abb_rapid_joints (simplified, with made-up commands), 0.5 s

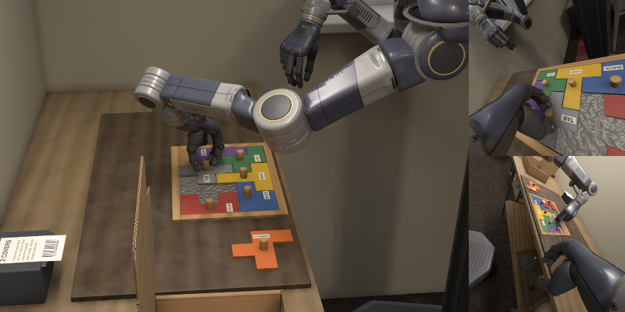R joints 90 35 -68 122 73 -103 -42, 333 -239 934, 0 0 -100, 49 87 0, 28, tips 15 26 124, 24 68 126, 6 68 126, -10 40 66, -21 39 60. L joints 13 67 -67 41 94 -96 -103, 529 77 856, -1 2 -100, 61 79 1, 28, tips 15 -25 124, 24 -68 125, 6 -68 125, -10 -41 66, -21 -39 59. Torso joints 576. Base. Camera 270 1472 1650, 12 -87 -48, -99 -13 0
T_ROB_R: MoveAbsJ [89.7,34.6,-68.4,122.4,73.4,-103.3,-42.3], v10, fine, tool0;
T_ROB_R: g_MoveTo 27.5;
T_ROB_R: Set_thumb [15.3,25.5,124.1];
T_ROB_R: Set_index [24.0,67.9,125.8];
T_ROB_R: Set_middle [6.5,68.2,125.6];
T_ROB_R: Set_ring [-9.8,40.3,65.9];
T_ROB_R: Set_little [-21.1,39.1,59.6];
T_ROB_L: MoveAbsJ [13.3,67.3,-67.4,40.7,93.9,-96.2,-102.6], v10, fine, tool0;
T_ROB_L: g_MoveTo 28.0;
T_ROB_L: Set_thumb [15.3,-25.0,124.2];
T_ROB_L: Set_index [23.8,-67.6,125.2];
T_ROB_L: Set_middle [6.5,-68.3,125.1];
T_ROB_L: Set_ring [-9.6,-40.7,65.7];
T_ROB_L: Set_little [-21.1,-39.3,59.3];
Set_torso [575.6];
Set_base [0.0,0.0,0.0];

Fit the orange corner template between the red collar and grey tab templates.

T_ROB_R: MoveAbsJ [89.7,34.6,-68.4,122.5,73.4,-103.3,-42.3], v10, fine, tool0;
T_ROB_R: g_MoveTo 27.8;
T_ROB_R: Set_thumb [15.5,25.5,124.2];
T_ROB_R: Set_index [24.0,68.0,125.8];
T_ROB_R: Set_middle [6.4,68.2,125.6];
T_ROB_R: Set_ring [-9.8,40.4,65.9];
T_ROB_R: Set_little [-20.9,39.0,59.6];
T_ROB_L: MoveAbsJ [15.7,68.0,-66.4,45.0,94.0,-97.8,-99.0], v50, fine, tool0;
T_ROB_L: g_MoveTo 27.7;
T_ROB_L: Set_thumb [14.9,-25.1,124.2];
T_ROB_L: Set_index [23.7,-68.4,125.3];
T_ROB_L: Set_middle [6.4,-68.7,125.1];
T_ROB_L: Set_ring [-9.6,-39.7,65.8];
T_ROB_L: Set_little [-20.9,-39.3,60.1];
